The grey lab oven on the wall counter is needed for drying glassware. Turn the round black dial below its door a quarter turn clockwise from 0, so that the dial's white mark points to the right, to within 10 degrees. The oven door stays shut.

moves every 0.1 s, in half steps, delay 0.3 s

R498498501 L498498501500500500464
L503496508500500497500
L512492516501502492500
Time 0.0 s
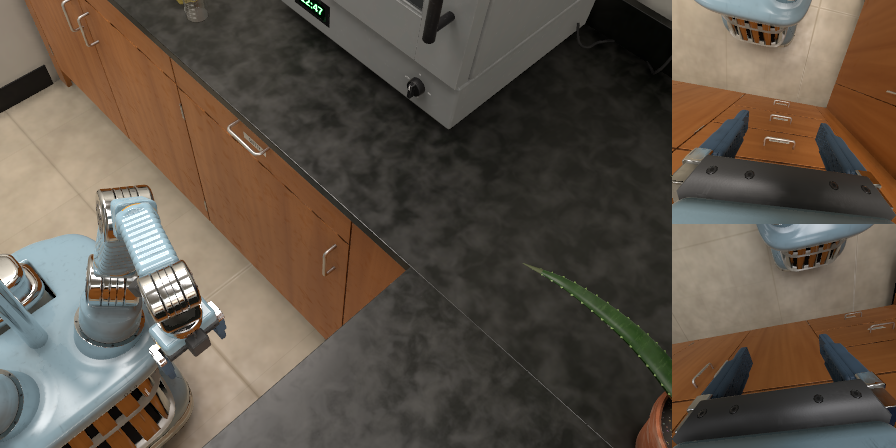C558 R375774283500600500573500569094e320756324 L449774353500600500573500569094e413757411

L530484532504502482500
L550476550505504471500
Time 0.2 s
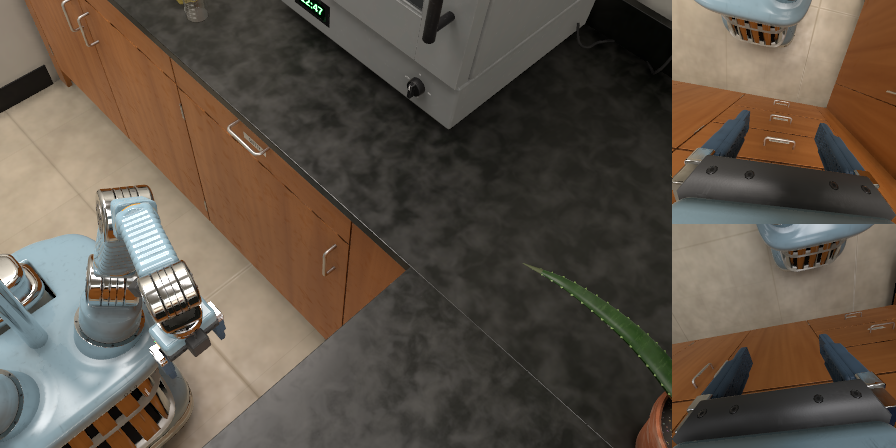C558 R375774283500600500573500569094e320756324 L449774353501600500573499569077e413757412

L561470564504504463500
L565462569506502462500
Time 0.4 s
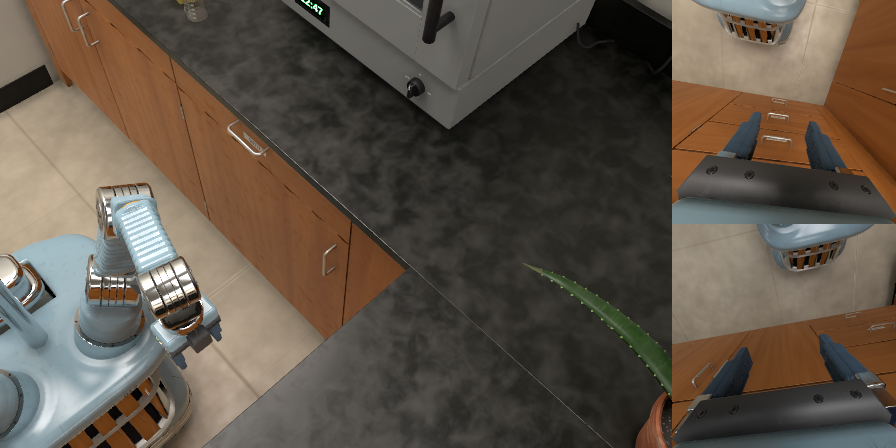C558 R375774283500600500573500569094e320756324 L452773356506600501573494568058e413756414

L566456570507500461500
L568452573510498461500
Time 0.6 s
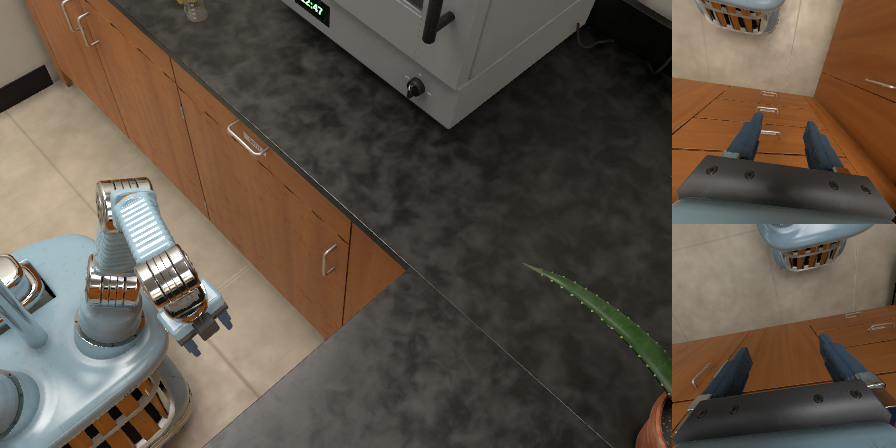C558 R375774283500600500573500569094e320756324 L457771361516599502573487567058e413756415

L568448576511496463500
L569446578513494464500
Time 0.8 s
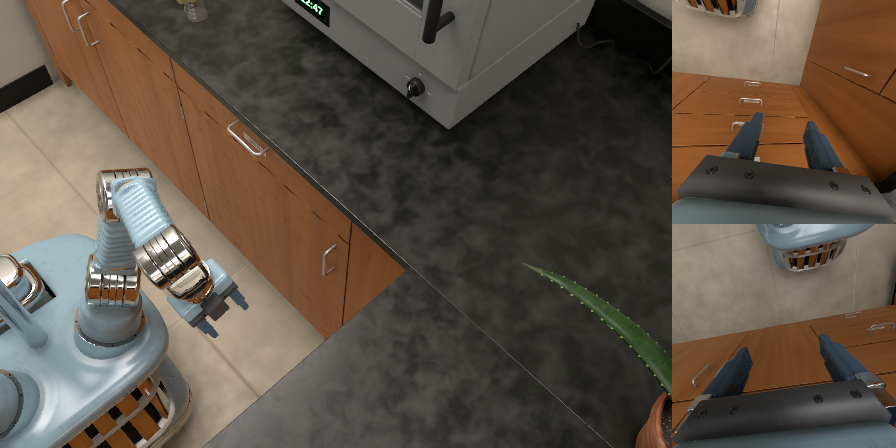C558 R375774283500600500573500569094e320756324 L466766370532594505570473566058e412756423

L568446579515494465500
L567446582518492468500
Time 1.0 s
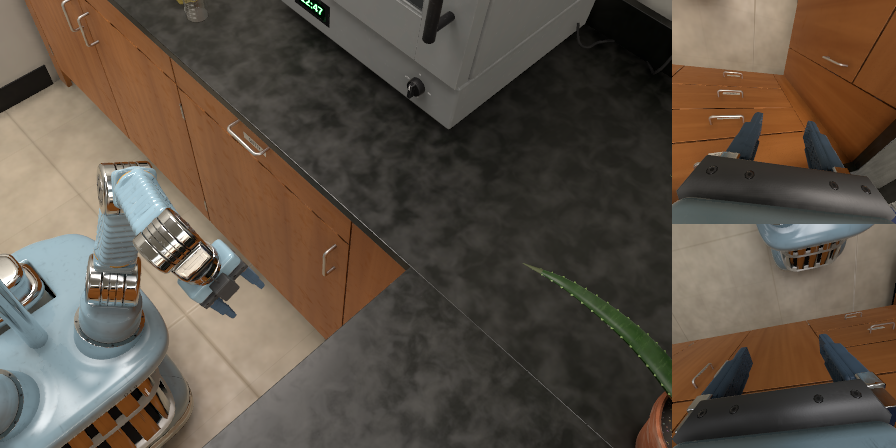C558 R375774283500600500573500569094e320756324 L471762376542591508566464566058e411756425

L567448582519490469500
L566450583523490471500
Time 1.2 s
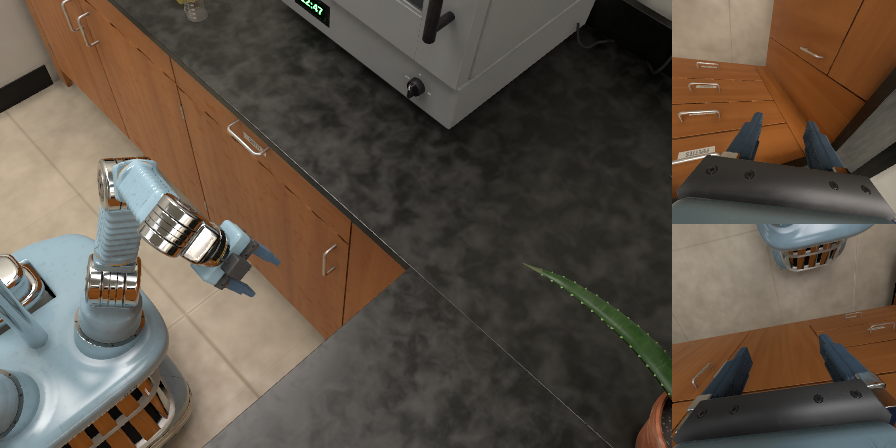C558 R375774283500600500573500569094e320756324 L480756386555582514558450565058e411756429

L564452584525490473500
L565454586526490475500
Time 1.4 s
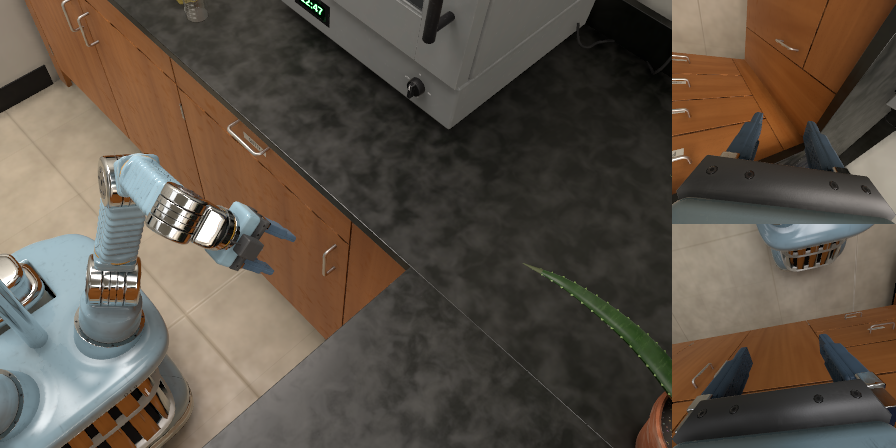C558 R375774283500600500573500569094e320756324 L488750395563575522550440563058e411756430

L567458587529490475500
L564462587530488476500
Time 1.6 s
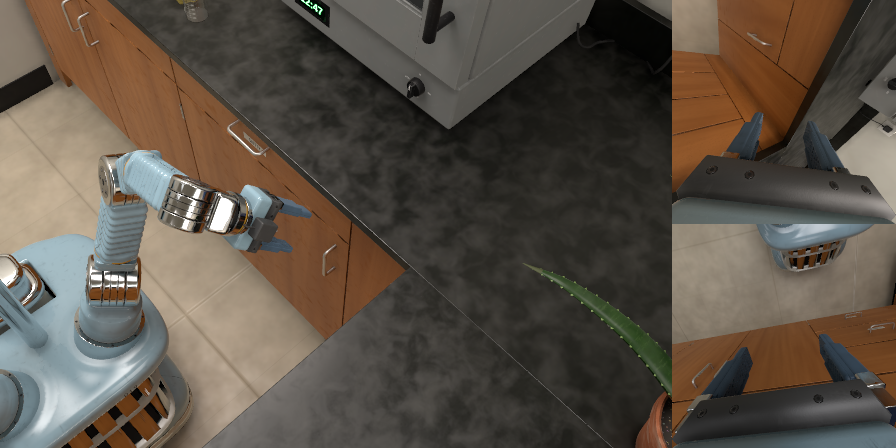C558 R375774283500600500573500569094e320756324 L493747401567569528544433560058e412756430

L562466588531488478500
L562470588532490480500
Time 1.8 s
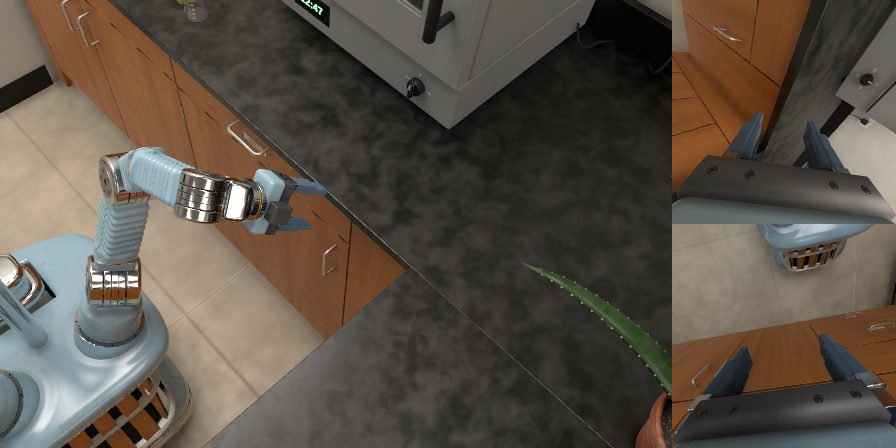C558 R375774283500600500573500569094e320756324 L502742413572557539533422553058e412757432

L562474588534492481500
L562478588534492481500
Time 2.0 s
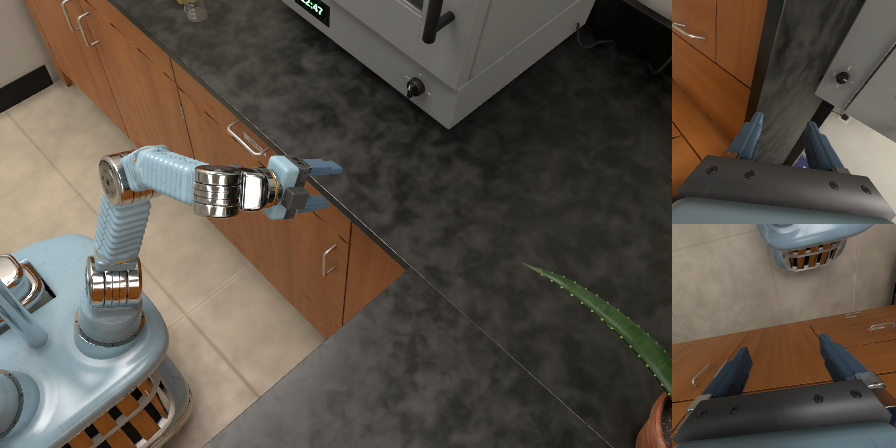C558 R375774283500600500573500569094e320756324 L507739420574549546527416547058e413757432

L562484588535492483500
L561490587535492483500
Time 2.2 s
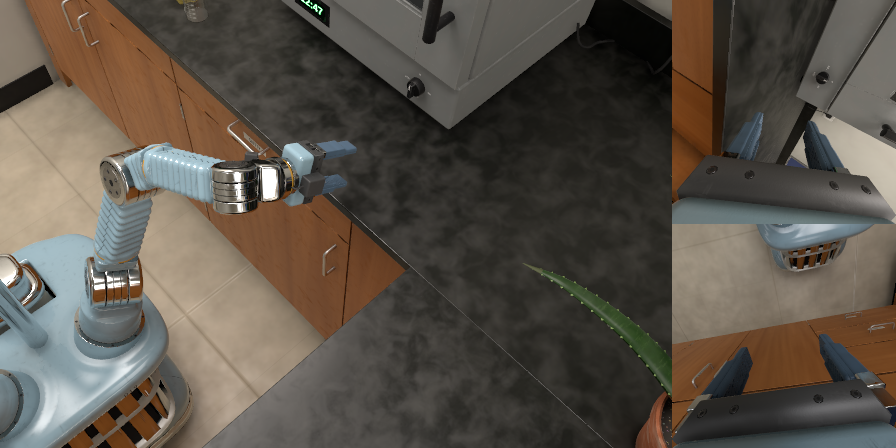C558 R375774283500600500573500569094e320756324 L514736429575538554519409538058e413757433

L557494582533494484500
L549500571528496488500
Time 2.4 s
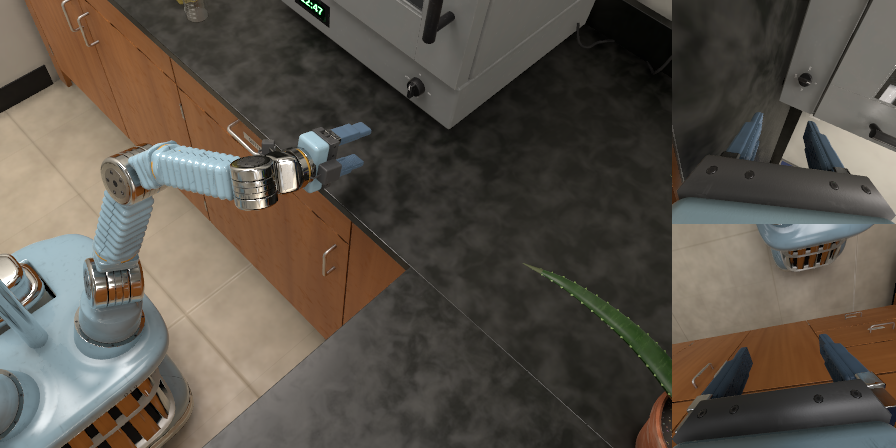C558 R375774283500600500573500569094e320756324 L521735438575527560512404527058e414758434

L536500555521496491500
L523500535513498494500
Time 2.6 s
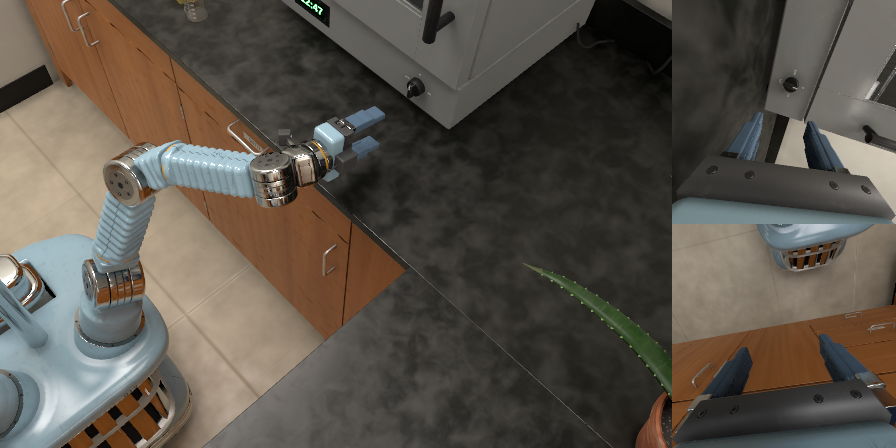C558 R375774283500600500573500569094e320756324 L527734447575514565506401515058e415758434

L512498518508500497500
L503498508
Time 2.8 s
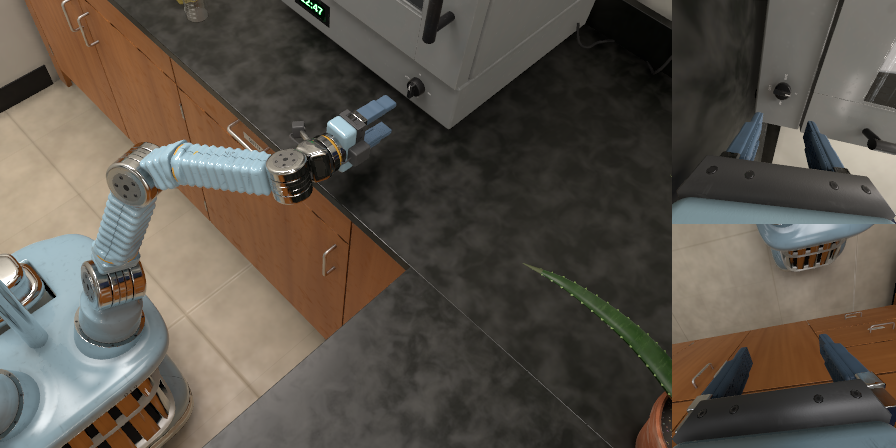C558 R375774283500600500573500569094e320756324 L532734455574505567502400505058e416759434

L498498501502500499500
hold
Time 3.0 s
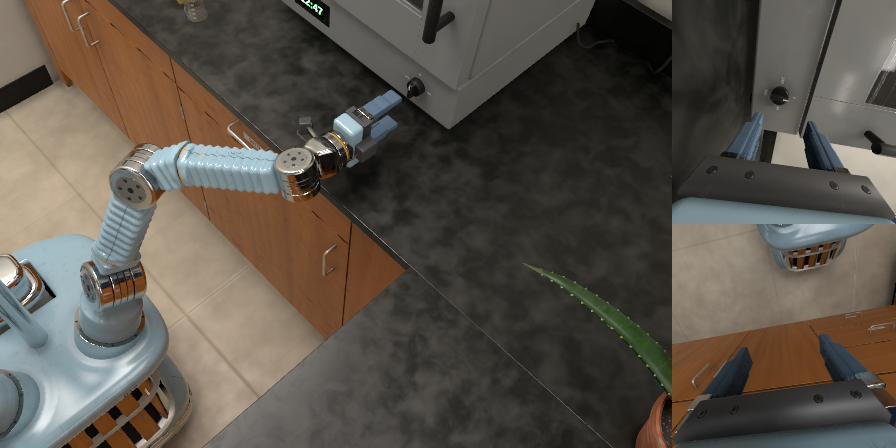C558 R375774283500600500573500569094e320756324 L535735458574501568500400500058e417759434

hold
hold
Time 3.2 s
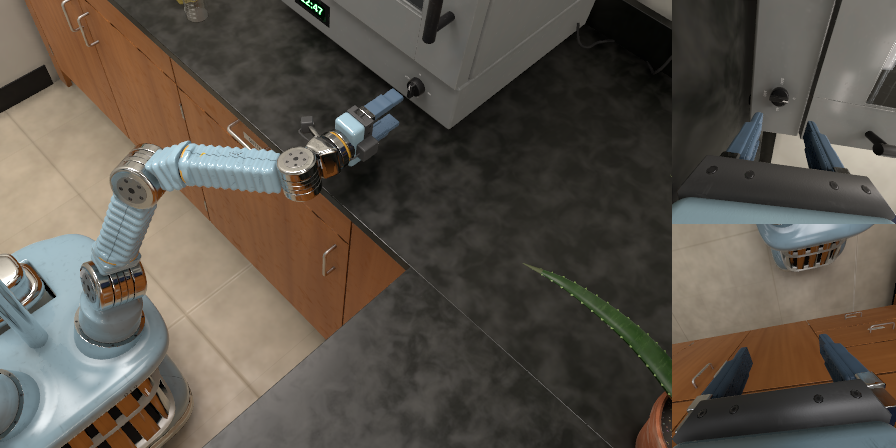C558 R375774283500600500573500569094e320756324 L535735458574500568500400500058e417759434

hold
L497494500
L497492500
L494492499
L496494501
